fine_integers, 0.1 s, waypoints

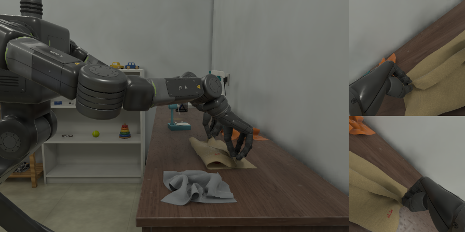R 652 -166 844, 0 0 -100, 99 10 0, 0, tips 14 39 125, 19 47 124, 3 50 126, -13 47 122, -28 49 110. L 626 72 840, 0 0 -100, -99 -10 0, 0, tips 15 -34 125, 21 -48 125, 5 -49 126, -13 -47 122, -27 -49 109. Base. Camera 429 -964 1108, 5 98 -18, 100 -4 1
65220,-16627,84399,-21019,-23329,-47,0,1450,3913,12488,1859,4722,12446,347,4973,12639,-1274,4729,12154,-2804,4879,10958,62604,7196,83996,-23299,21048,12,0,1481,-3438,12475,2117,-4804,12483,458,-4923,12571,-1289,-4668,12208,-2725,-4912,10931,0,0,0

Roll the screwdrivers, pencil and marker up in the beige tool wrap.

65350,-16647,83737,-21007,-23343,-60,0,1815,6936,11095,1965,3289,11865,474,4031,12161,-1274,4722,12154,-2795,4876,10958,62824,7150,83533,-23316,20996,-47,0,1723,-5987,11456,1925,-3415,11923,490,-4108,12151,-1289,-4663,12207,-2715,-4908,10931,16,34,1
